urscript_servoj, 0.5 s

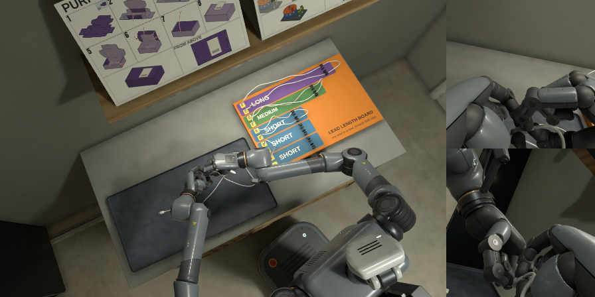R joints 39 30 -54 98 31 -11 35, 604 129 156, 24 70 -67, 56 46 69, 0, tips 16 37 106, 25 54 108, 6 44 64, -13 41 57. L joints 55 75 -65 111 92 -31 62, 599 130 142, -18 -73 -66, -97 2 24, 0, tips 17 -36 106, 25 -56 109, 6 -45 64, -14 -42 56. Torso joints 649. Base. Camera 286 218 1508, 25 -14 -96, -63 -77 -5
servoj([0.6820, 0.5236, -0.9503, 1.7017, 0.5344, -0.1978, 0.6074]) # right
rq_move(255) # right
set_thumb([0.016, 0.037, 0.106]) # right
set_index([0.025, 0.054, 0.108]) # right
set_middle([0.006, 0.044, 0.064]) # right
set_ring([-0.013, 0.041, 0.057]) # right
servoj([0.9675, 1.3163, -1.1355, 1.9347, 1.6040, -0.5405, 1.0901]) # left
rq_move(255) # left
set_thumb([0.017, -0.036, 0.106]) # left
set_index([0.025, -0.056, 0.109]) # left
set_middle([0.006, -0.045, 0.064]) # left
set_ring([-0.014, -0.042, 0.056]) # left
set_torso([0.649])
set_base([0.000, 0.000, 0.0000])

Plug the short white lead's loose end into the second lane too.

servoj([0.6820, 0.5209, -0.9500, 1.6995, 0.5336, -0.1985, 0.6074]) # right
set_thumb([0.020, 0.053, 0.099]) # right
set_index([0.024, 0.040, 0.099]) # right
set_middle([0.006, 0.045, 0.064]) # right
set_ring([-0.013, 0.042, 0.057]) # right
servoj([0.9672, 1.3165, -1.1368, 1.9383, 1.5978, -0.5378, 1.0954]) # left
set_thumb([0.021, -0.045, 0.103]) # left
set_index([0.024, -0.045, 0.102]) # left
set_ring([-0.013, -0.042, 0.057]) # left
set_base([0.000, 0.000, -0.0001])
